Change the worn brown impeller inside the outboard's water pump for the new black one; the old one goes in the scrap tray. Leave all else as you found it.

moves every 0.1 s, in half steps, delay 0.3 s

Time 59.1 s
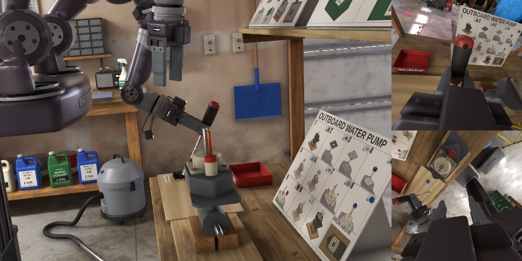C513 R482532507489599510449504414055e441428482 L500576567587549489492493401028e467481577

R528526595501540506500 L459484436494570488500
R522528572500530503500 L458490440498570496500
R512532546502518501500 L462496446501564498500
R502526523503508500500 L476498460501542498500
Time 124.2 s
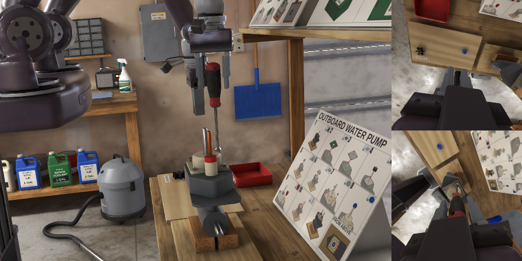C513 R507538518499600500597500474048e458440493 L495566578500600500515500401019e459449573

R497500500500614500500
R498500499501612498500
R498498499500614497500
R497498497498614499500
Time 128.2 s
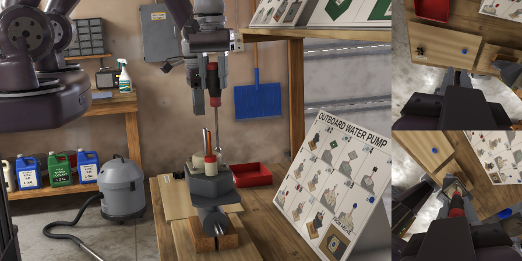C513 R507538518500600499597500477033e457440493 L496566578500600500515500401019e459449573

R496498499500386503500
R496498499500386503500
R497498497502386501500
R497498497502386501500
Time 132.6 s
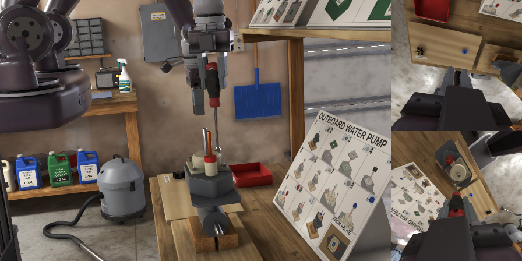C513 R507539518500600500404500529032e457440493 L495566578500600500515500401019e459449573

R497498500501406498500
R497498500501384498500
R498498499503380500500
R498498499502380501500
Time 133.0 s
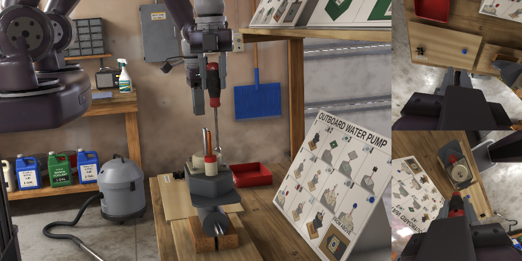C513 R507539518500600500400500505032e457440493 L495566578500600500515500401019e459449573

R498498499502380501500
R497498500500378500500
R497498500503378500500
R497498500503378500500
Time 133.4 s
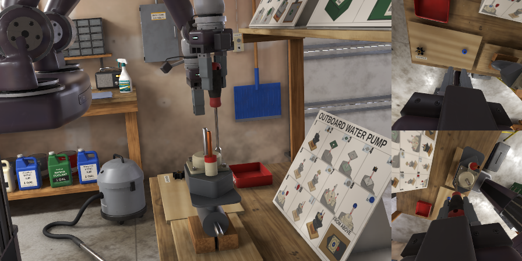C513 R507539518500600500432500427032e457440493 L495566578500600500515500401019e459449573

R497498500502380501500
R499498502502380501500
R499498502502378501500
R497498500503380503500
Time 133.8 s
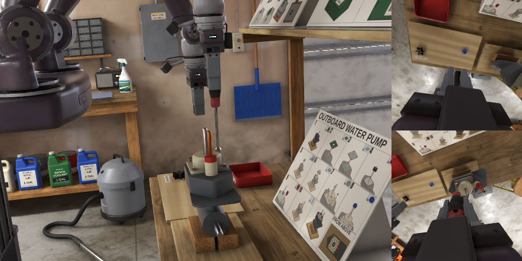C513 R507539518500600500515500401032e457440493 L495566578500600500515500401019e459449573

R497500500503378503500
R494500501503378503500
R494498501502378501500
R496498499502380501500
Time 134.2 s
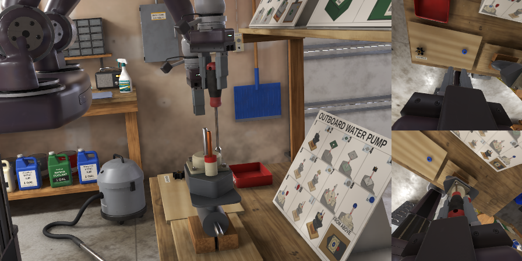C513 R507539518500600499586500448032e457440493 L496566578500600500515500401019e459449573

R497498500502378501500
R497498500500380503500
R496498499500386503500
R496498499502426501500
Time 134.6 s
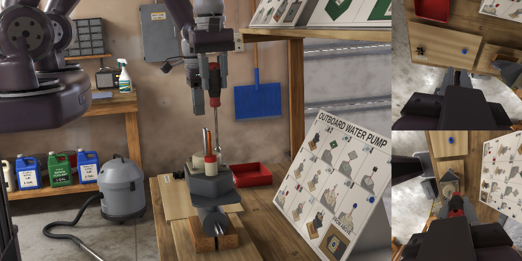C513 R507539518501600499594500534032e457440493 L495566578500600500515500401019e459449573

hold
hold
hold
R498498496
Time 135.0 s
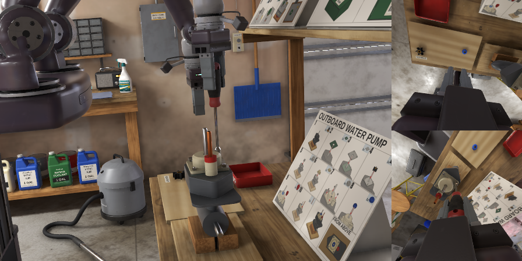C513 R507539518501600499554500584032e457440493 L496566578500600500515500401019e459449573

R498496496
R498494496
R497490497
R497486497
R497484497
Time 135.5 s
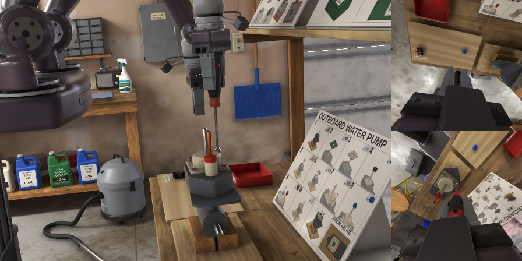C513 R507539518501600500554500584032e457440493 L496566578500600500515500401019e459449573

R498478499
R498472499499508502500
R498460499500548500500
R498454499500592500500
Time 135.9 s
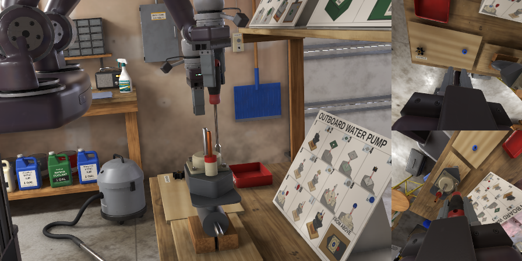C513 R507536518501600500554500584032e456439492 L495566578500600500515500401019e459449573

R498468496498614499500
R498488493498618499500
R497496487498620499500
R498498483500618500500
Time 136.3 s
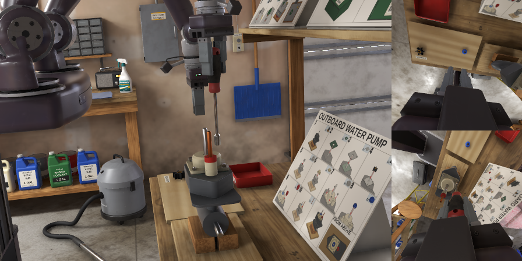C513 R507529518500600500579500561032e454436491 L496566578500600500515500401019e459449573

R498498477500620500500
R497498472500620500500
R497498469498618499500
R498498468498620499500
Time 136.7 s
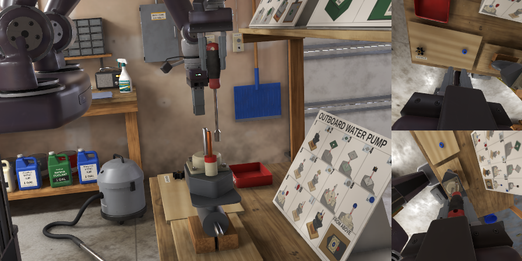C513 R507527516500600500598500480032e453436490 L496566578500600500515500401019e459449573

R500498469498620499500
R498498468500620500500
R498498468500618500500
R498498470498620499500
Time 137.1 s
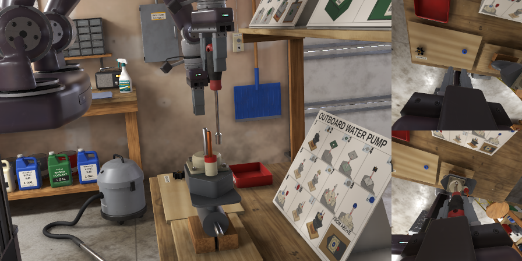C513 R508527509499600500547500412032e453435487 L495566578500600500515500401019e459449573

R499498473498620499500
R499498476498620499500
R498498480498618499500
R497500485498620499500
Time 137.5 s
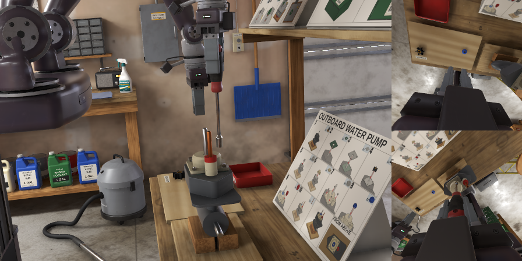C513 R508528503499600501462500408032e452434484 L496566578500600500515500401019e459449573

R498510490498620499500
R498518496498614499500
R498518499498586499500
R497510500500556497500
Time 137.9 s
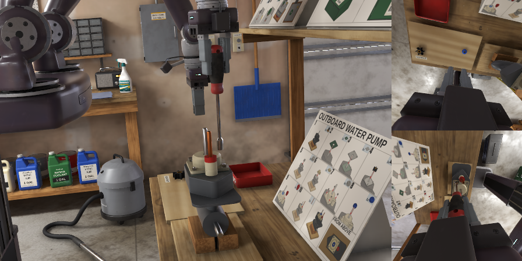C513 R508528499500600501404500470032e452434482 L495566578500600500515500401019e459449573

R497504500501528498500
hold
hold
hold
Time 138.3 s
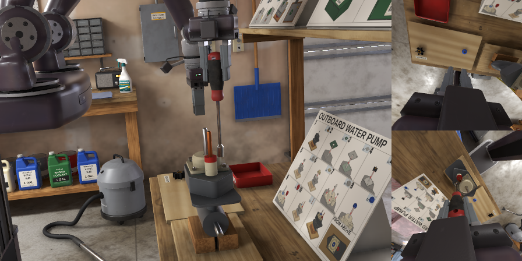C513 R508532498501600500406501534032e453435483 L496566578500600500515500401019e459449573

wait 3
R496498499500502500500
hold
R497498500
R504500511
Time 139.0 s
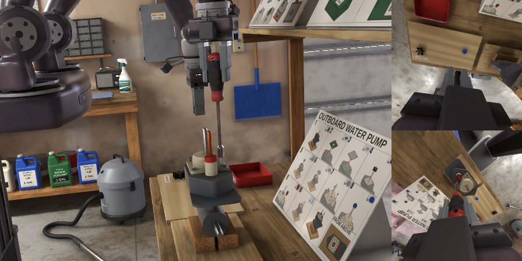C513 R508532498501600501407500537032e453435482 L496566578500600500515500401019e459449573

R509506520501500498500
R507514516
R502520507
R497516500
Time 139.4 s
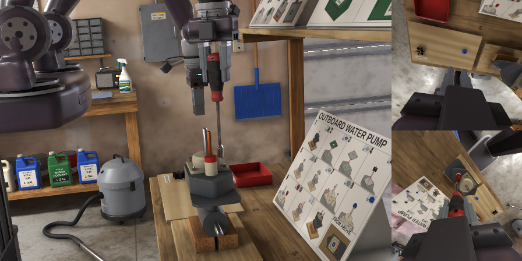C513 R508532499500600501408500538032e453435483 L495566578500600500515500401019e459449573

R496508499
R496502499
hold
hold
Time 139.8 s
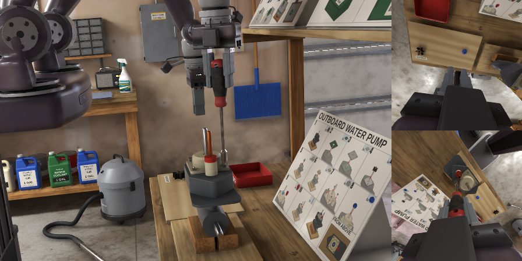C513 R510536501501600501408500538032e456437484 L496566578500600500515500401019e459449573

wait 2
R498498499
R498500499
R498502499
R498504499
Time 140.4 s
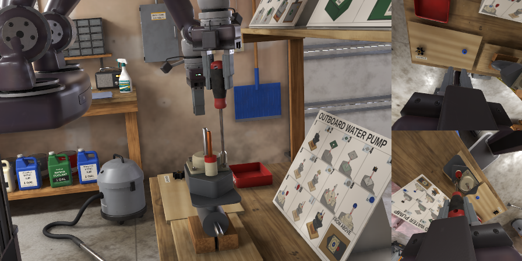C513 R510536501501600501408501538032e456437484 L496566578500600500515500401019e459449573

R497504500
R497504500
R497506500
R497498500
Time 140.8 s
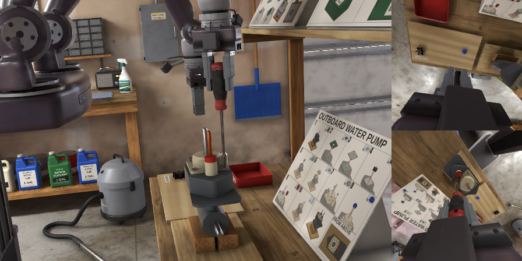C513 R510537501501600501408501538032e457438484 L495566578500600500515500401019e459449573

hold
R498498499
hold
hold
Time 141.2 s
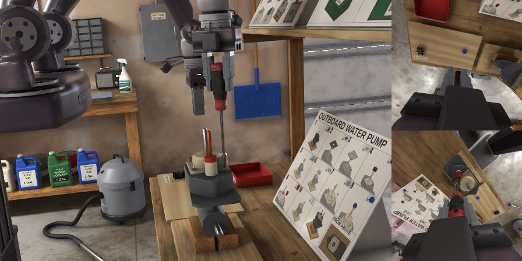C513 R510537501501600501408501538032e457438485 L495566578500600500515500401019e459449573

hold
hold
R501500498
R504502498
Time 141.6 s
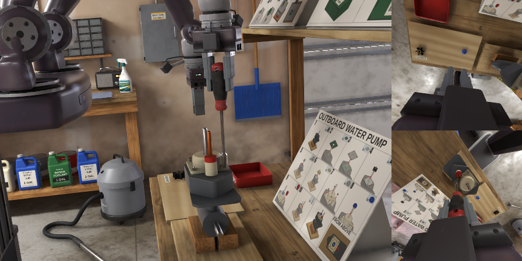C513 R510537501501600501408500538032e457438484 L496566578500600500515500401019e459449573

R500502497
R494502498
R490500497
R491502495
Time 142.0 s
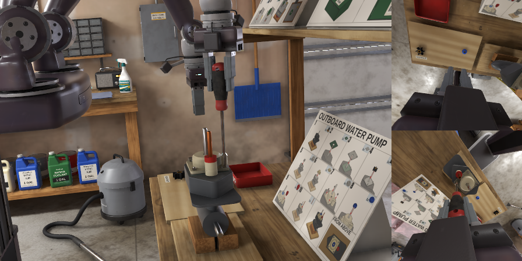C513 R510537501500600501408500538032e457438485 L495566578500600500515500401019e459449573

R496502499
R500498503
R502498507
R499500507
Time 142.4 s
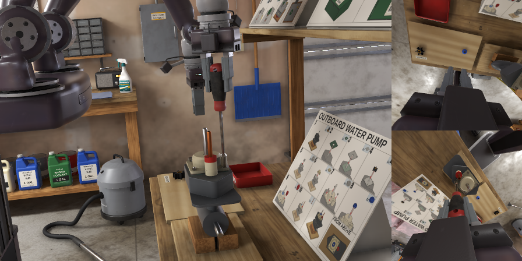C513 R509538501502600502408501538032e456437484 L495566578500600500515500401019e459450573

R499500502
R498500496
R499500492
R501502493
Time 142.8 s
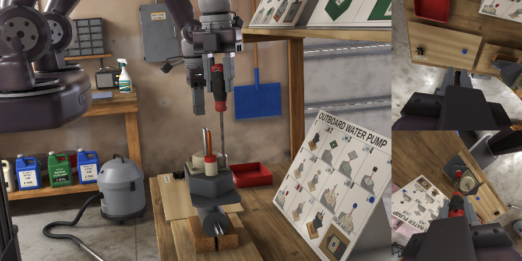C513 R510538502501600500408501538032e457438485 L496566578500600500514500401019e459449573

R500502497
R496502502
hold
hold
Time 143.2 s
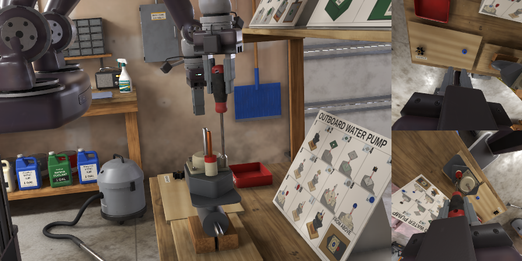C513 R510539501500600502408500538032e458438484 L495566578500600500515500401019e459449573

hold
R498504499500452500500
R497504500500404500500
R497504500500382500500
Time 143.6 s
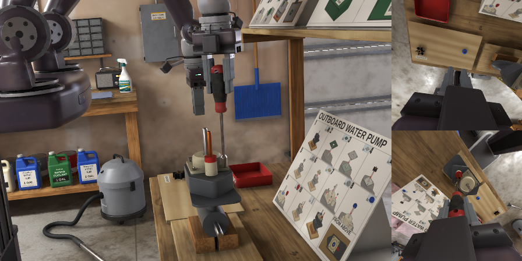C513 R510539501501600501408501538032e457438485 L495566578500600500515500401019e459449573

R497504500502380501500
R498504499502380501500
R498504499502380501500
R497504500502380501500
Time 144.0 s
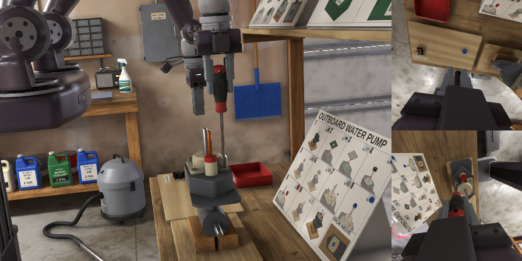C513 R510539501500600501403500474032e458438485 L495566578500600500514500401019e459450573

R497504500503382500500
R497504500503380500500
R497504500502382501500
R497504500502382501500
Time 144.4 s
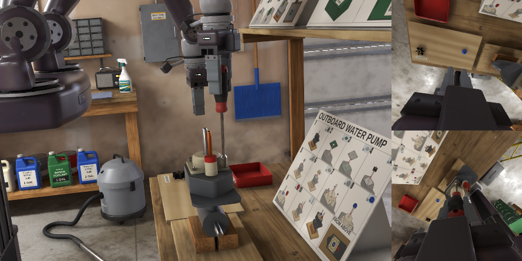C513 R510539501499600501457500410032e458439485 L495566578500600500514500401019e459450573

R497504500502382501500
R497504500502382501500
R497504500502380501500
R496504499502380501500
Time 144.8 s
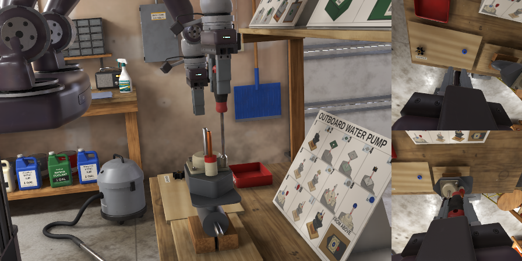C513 R510539501499600500541500409032e458439485 L495566578500600500515500401019e459450573

R496504499502382501500
R496504499502384501500
R497504500502380501500
R497504500502380501500
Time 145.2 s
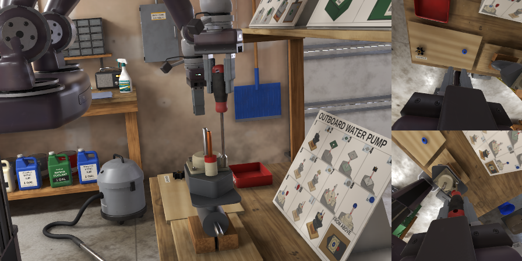C513 R510539501499600499596500472032e458439485 L495566578500600500515500401019e459450573

R497504500502382501500
R496504499502384501500
R496504499502382501500
R496504499500380500500
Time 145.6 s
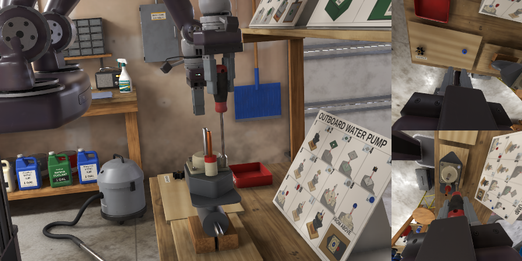C513 R510539501501600499583500555032e458438485 L495566578500600500515500401019e459450573

R497504500500390500500
R497504500499430502500
hold
R497504497500496500500
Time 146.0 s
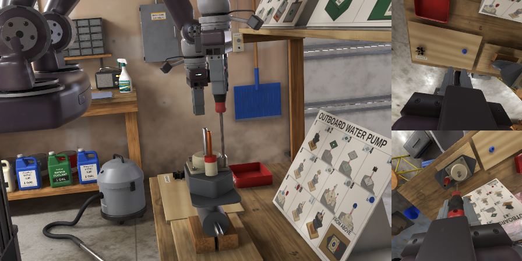C513 R510539501502600499513500599032e457438485 L495566578500600500515500401019e459449573

hold
R497504497500500500500
hold
hold
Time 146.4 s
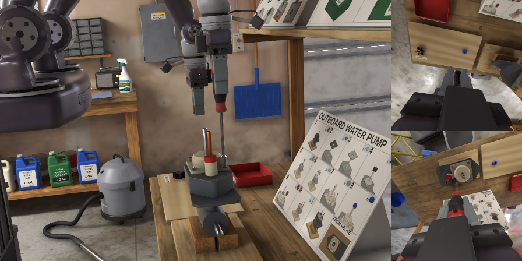C513 R510539501502600500492500600032e457438485 L495566578500600500515500401019e459450573

R498498499500500500500
hold
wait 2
R497498500500500500516
hold
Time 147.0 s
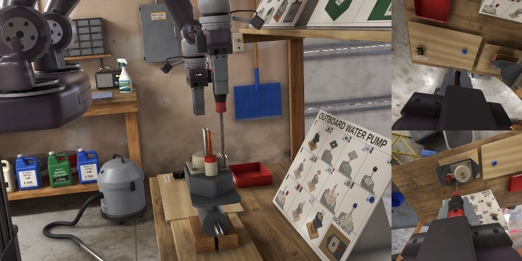C513 R510539501501600500492500600032e457438485 L496566578500600500515500401019e459450573

hold
hold
R497500497498504499500
R496500499500538500500
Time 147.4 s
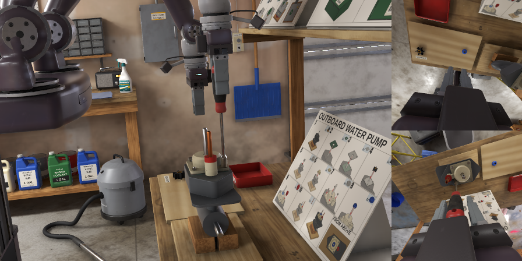C513 R510539501501600500491500600048e457438485 L495566578500600500515500401019e459449573

R494500501500582500500
R496498499500608500500
R496498499500612500500
R498498499500614500500
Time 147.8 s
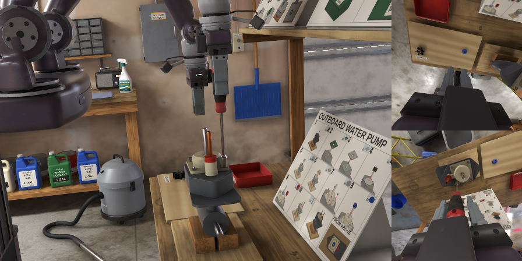C513 R510539501501600500502500600048e457438485 L496566578500600500515500401019e459449573

R497500500500614500500
R497500500498612499500
R496498499498612499500
R497498497500612500500
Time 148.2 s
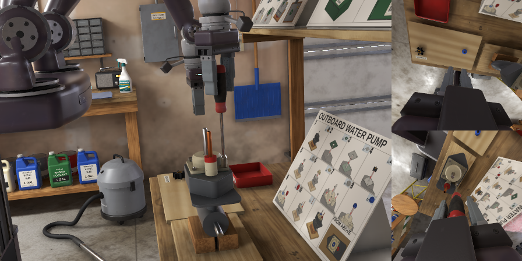C513 R510539501500600500574500567048e458438485 L495566578500600500515500401019e459449573

R498498499500616500500
R497498500500616500500
R497498500500614500500
R497498500500614500500
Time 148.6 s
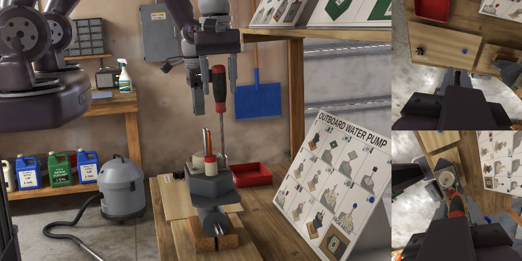C513 R510539501500600500600500491048e458438485 L495566578500600500515500401019e459449573

R497498500498612499500
R498500499498616499500
R498500499500614500500
R497498500500614500500
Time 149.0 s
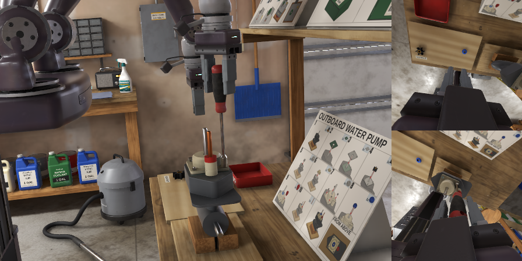C513 R510539501499600500561501420048e458438485 L496566578500600500515500401019e459449573

R497498500500614500500
R497498500498614499500
R498498499498612499500
R498498499498614499500
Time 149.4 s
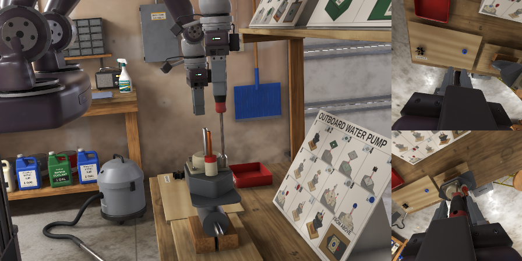C513 R510539501499600500481500402048e458438485 L495566578500600500515500401019e459449573

R498498499501616498500
R497498500500614497500
R496498499498614499500
R496500499500614500500
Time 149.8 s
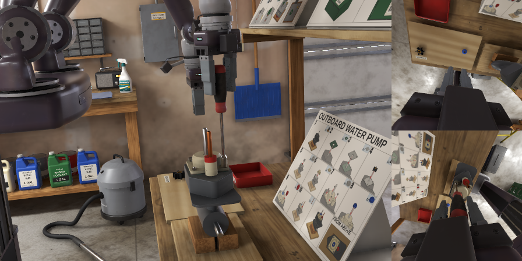C513 R510539501500600500415500448048e458438485 L495566578500600500515500401019e459449573

R498500499500614500500
R498498499498616499500
R498498499498612499460
R497498500498576499460
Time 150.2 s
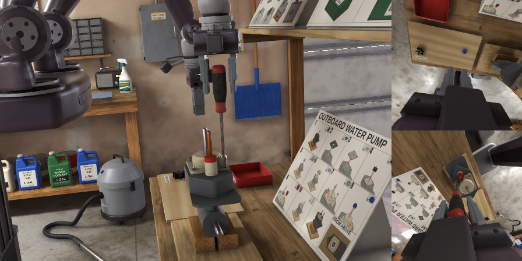C513 R510539501500600500404500528048e457438485 L495566578500600500515500401019e459449573

R497498500500532500490
R496498499500506500490
R496498499500496500490
R496498499500462500500
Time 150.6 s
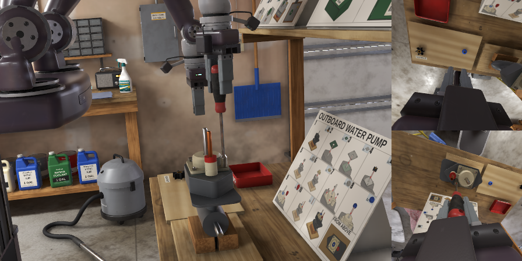C513 R510539501500600500448500585033e458438485 L495566578500600500515500401019e459449573

R498498499500418500500
R498498499502392501500
R498498499502386501500
R497498500500384500500
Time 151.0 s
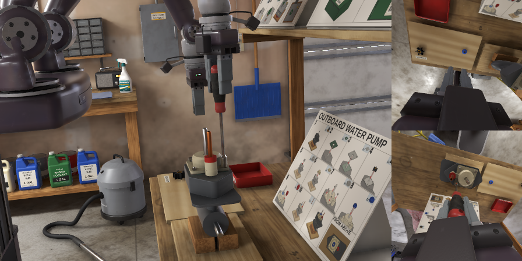C513 R510539501501600500442501581033e457438485 L496566578500600500515500401019e459449573

R497498500500386500500
R497498500502384501500
R498498499502386501500
R497498500502386501500
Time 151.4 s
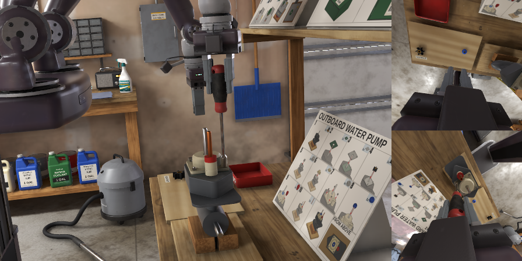C513 R510539501500600500401500514033e457438485 L496566578500600500515500401019e459449573

R497500500502386501500
R497500500502386501500
R497498500502386501500
R497498500502386501500
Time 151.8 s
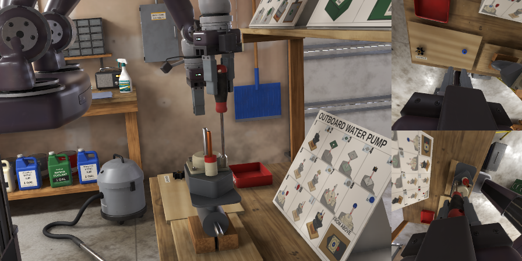C513 R510539501500600500424500435033e458438485 L496566578500600500515500401019e459449573

R497498500502386501500
R497498500502386501500
R497498500502386501500
R497498500502384501500
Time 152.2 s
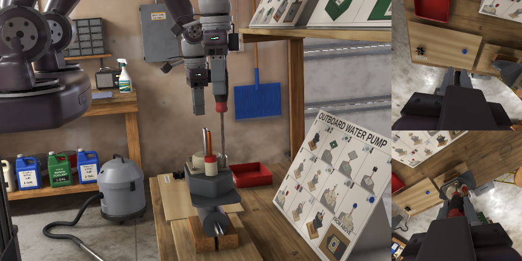C513 R510539501500600500496500400033e458438485 L496566578500600500515500401019e459449573

R496500502502384501500
R496500502502386501500
R496498499502384501500
R496498499500388503500
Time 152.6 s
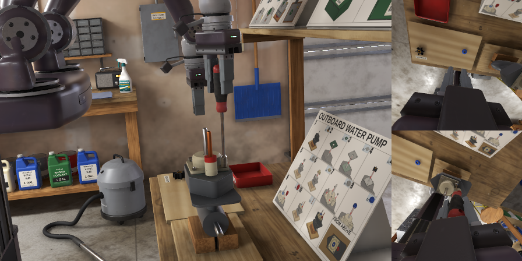C513 R510539501500600500572500431033e458438485 L496566578500600500515500401019e459449573

R497498500500386503500
R497498500500386503500
R496498499502386501500
R496498499502386501500
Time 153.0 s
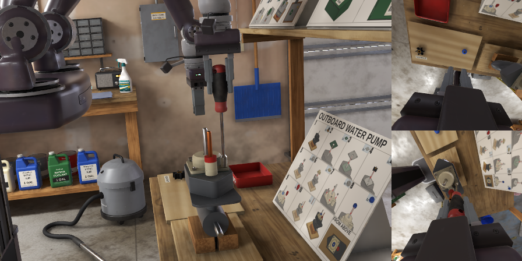C513 R510539501500600499600500507033e458438485 L496566578500600500515500401019e459449573

R496498499502386501500
R496498499500386503500
R497498500500388503500
R497500500500422500500
